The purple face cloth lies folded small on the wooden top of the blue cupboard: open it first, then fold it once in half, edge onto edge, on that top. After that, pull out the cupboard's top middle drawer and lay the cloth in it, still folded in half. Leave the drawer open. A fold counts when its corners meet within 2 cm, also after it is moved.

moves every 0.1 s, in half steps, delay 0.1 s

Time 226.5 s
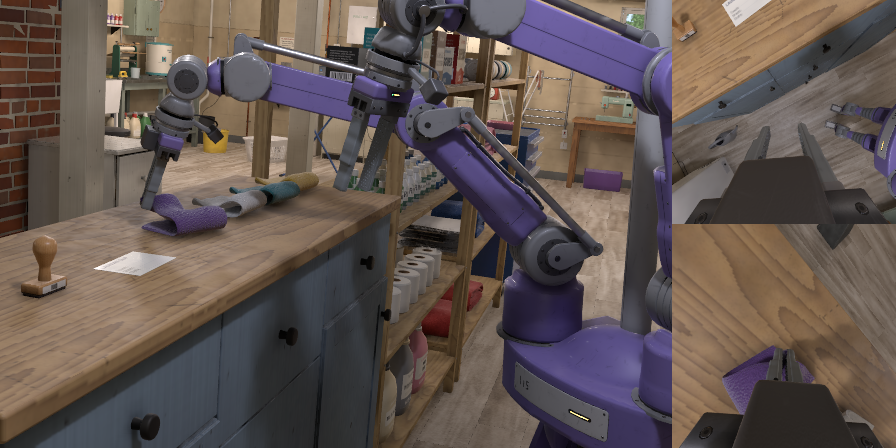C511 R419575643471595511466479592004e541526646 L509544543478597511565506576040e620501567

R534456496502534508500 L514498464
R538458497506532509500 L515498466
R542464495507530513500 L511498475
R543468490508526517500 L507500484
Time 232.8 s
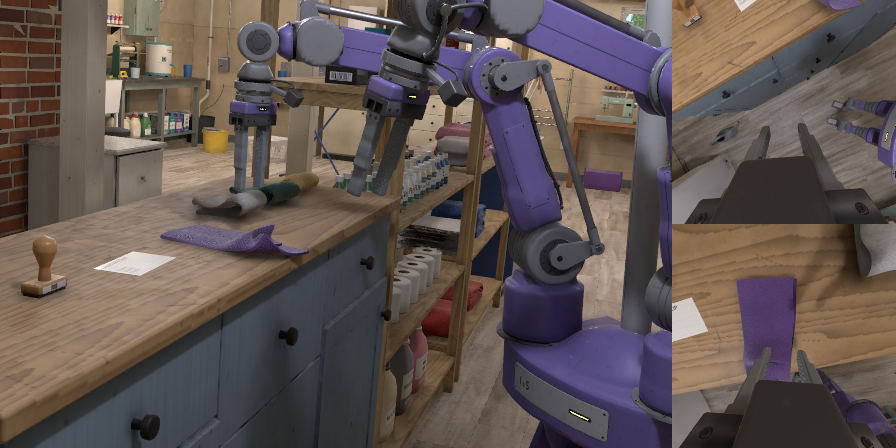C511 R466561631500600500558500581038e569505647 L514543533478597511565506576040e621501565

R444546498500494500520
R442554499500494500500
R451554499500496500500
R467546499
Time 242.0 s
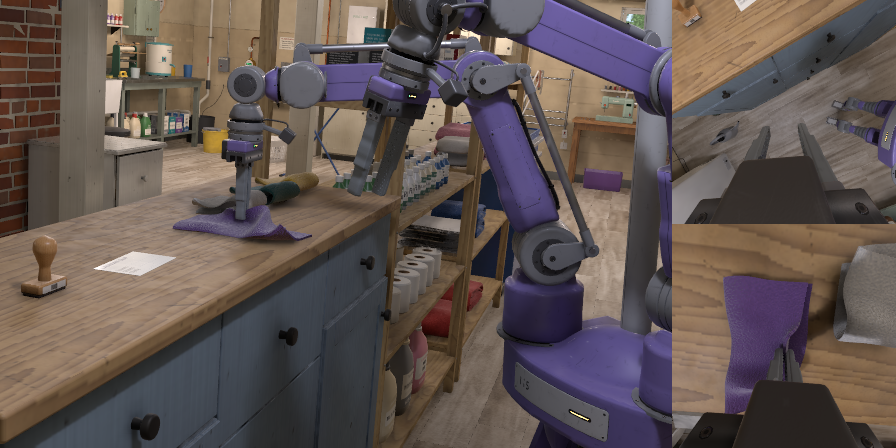C511 R462579658502600504530496595003e565507653 L514543533478597511565506576040e621501565

R495480489536500488500
R497480486536500488500
R494482483537500490500
R494484481537500490500
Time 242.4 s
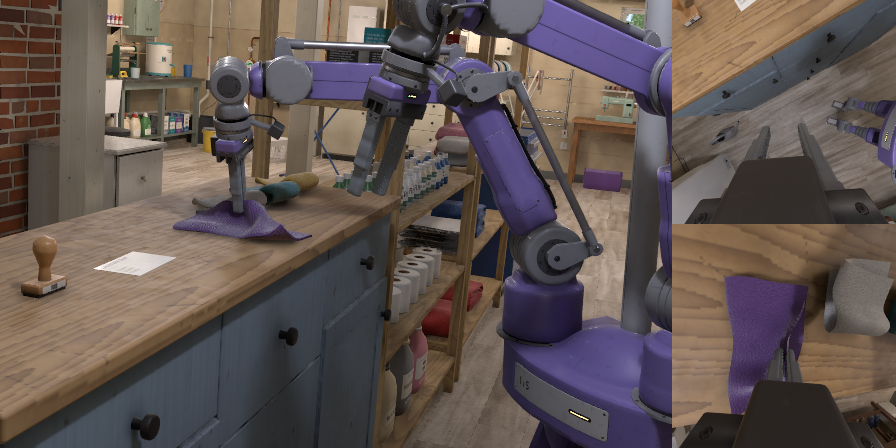C511 R461575656510595530529469591003e559510648 L514543533478597511565506576040e621501565

R493486479537500490500
R493486477537500492500
R490486474537502494500
R489488470536502494500
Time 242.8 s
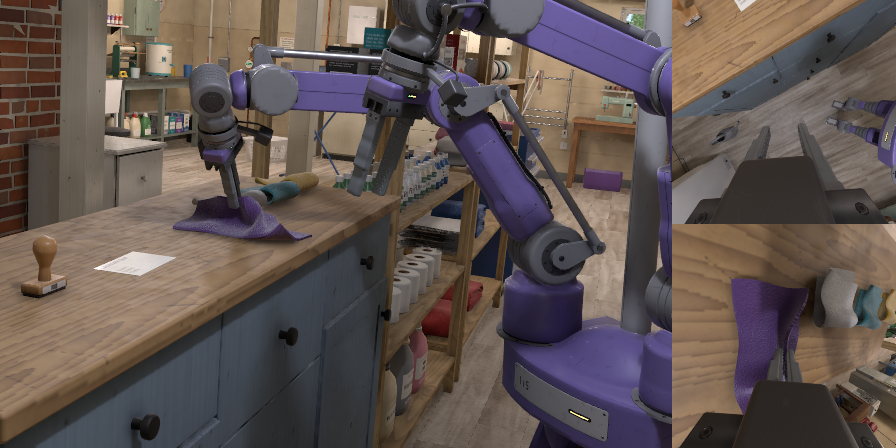C511 R459572651515584551526447580003e552517641 L514543533478597511565506576040e621501565

R486490458526500496500
R484492446514500499500
R480496437498500502500
R477502434483498508500
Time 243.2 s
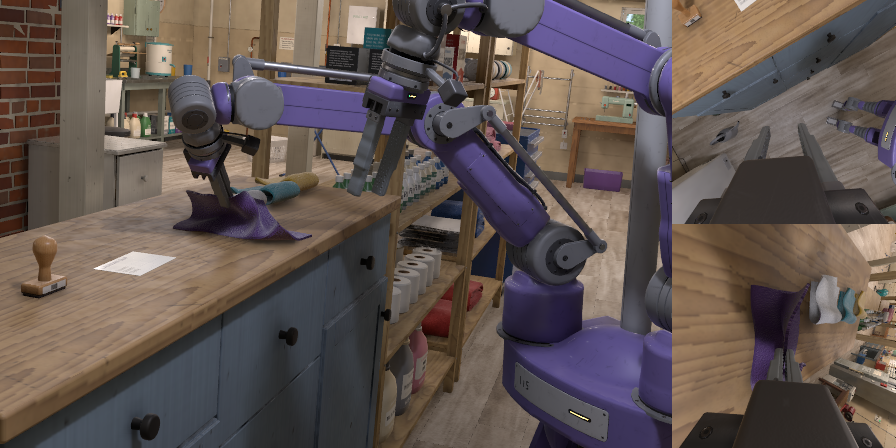C511 R456569640518573566526432568003e544526634 L514543533478597511565506576040e621501565

R478508437473498514500
R480510441469498517500
R480516437467496518500
R478524429467496516500
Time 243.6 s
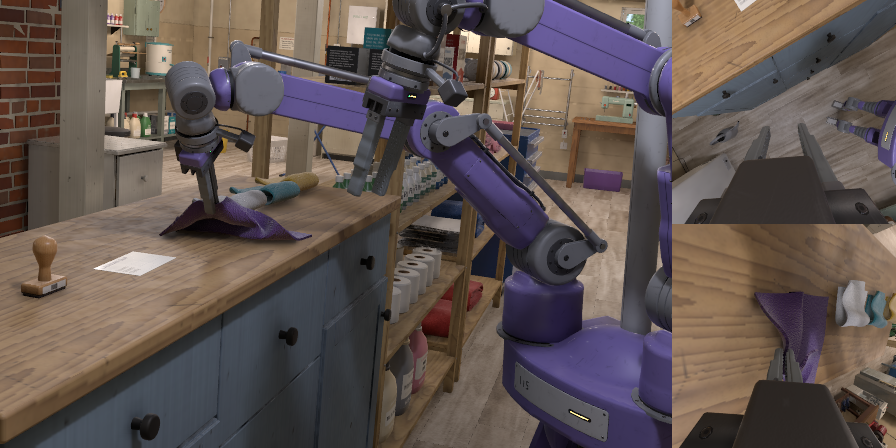C511 R451571627509586551530449580003e542529631 L514543533478597511565506576040e621501565

R475534426474498514500
R476540432484498512500
R482536449494498510500
R491524467
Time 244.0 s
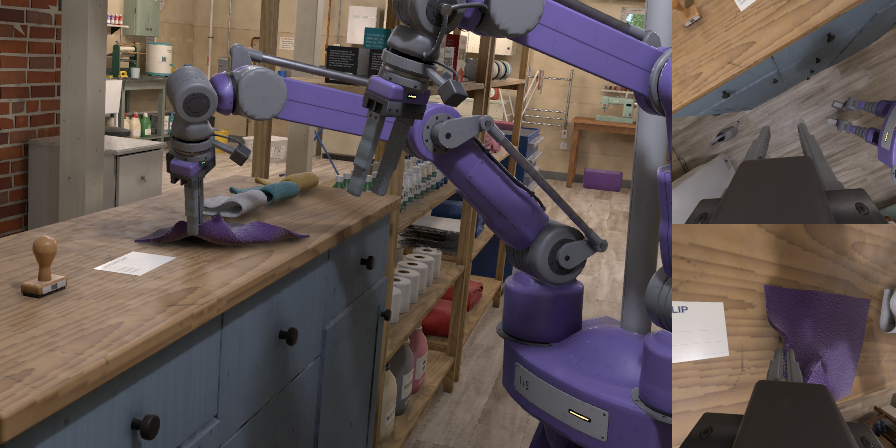C511 R447577613500593537532464588003e542530629 L514543533478597511565506576040e621501565

R496512484498500502500
hold
hold
hold
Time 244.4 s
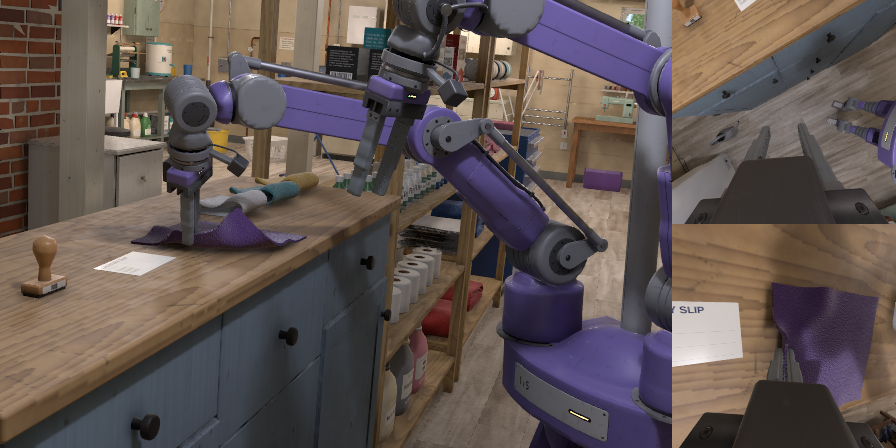C511 R446581609498593537533466588003e542531627 L514543533478597511565506576040e621501565

hold
hold
hold
hold
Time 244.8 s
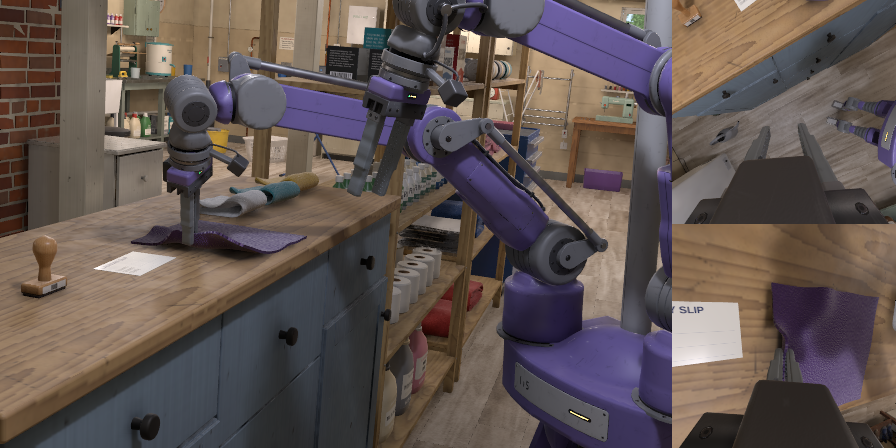C511 R446581609498593537533466588003e542531627 L514543533478597511565506576040e621501565

hold
hold
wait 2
R500500500500500500510
R500500500500500500506
